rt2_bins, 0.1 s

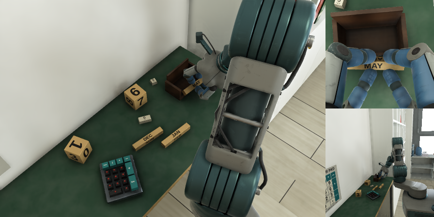R 449 -382 46, 49 -9 -87, -73 -59 -35, 23, tips 0 -22 156, 21 0 157, 0 20 156, -20 0 156. Camera 145 165 765, 37 -45 -81, -79 -61 -3

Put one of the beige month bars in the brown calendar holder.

0 130 128 127 128 128 131 242 128 128 128 128 128 128 128 128 128 128 128 128
